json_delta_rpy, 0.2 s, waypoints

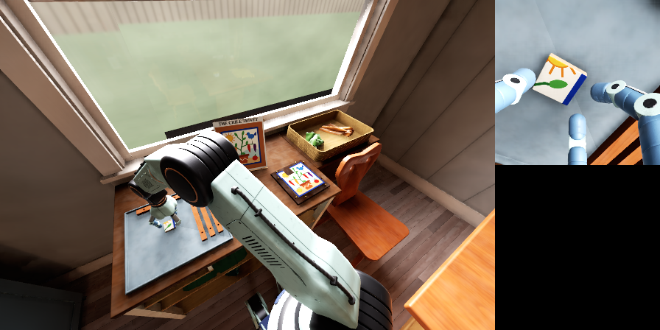R 482 300 46, 0 0 -100, 1 -100 0, 50, tips 0 -52 147, 20 11 147, -20 11 147. Base. Camera 45 172 717, 61 -33 -72, -48 -88 0

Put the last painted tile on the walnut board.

{"arm": {"position": {"x": -0.4, "y": 3.0, "z": -0.6}, "rotation": {"roll": 0.0, "pitch": 0.0, "yaw": -1.2}, "thumb": {"thumb_x": 0.0, "thumb_y": 0.3, "thumb_z": 0.0}, "index": {"index_x": 0.1, "index_y": 0.0, "index_z": 0.0}, "middle": {"middle_x": -0.1, "middle_y": 0.1, "middle_z": 0.0}}, "base": {"forward": 0.1, "left": 0.0, "turn_left": 0.0}}
